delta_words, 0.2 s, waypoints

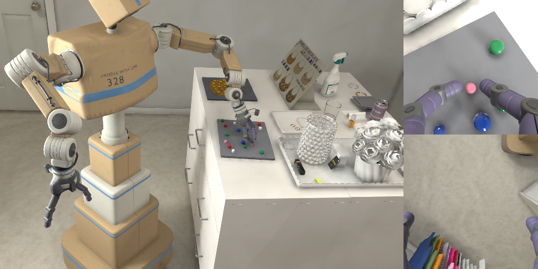R -325 895 853, 0 100 0, 62 0 79, 126, tips 0 -74 146, 0 74 147. L 336 1023 1501, 49 84 -23, -43 0 -90, 20, tips 0 18 146, 0 -18 146. Base. Camera 1071, 5 56 83, 100 -9 0

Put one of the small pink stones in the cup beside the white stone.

R right 0 L down 20 away 2 close 1t500500500i500500500 B500500500
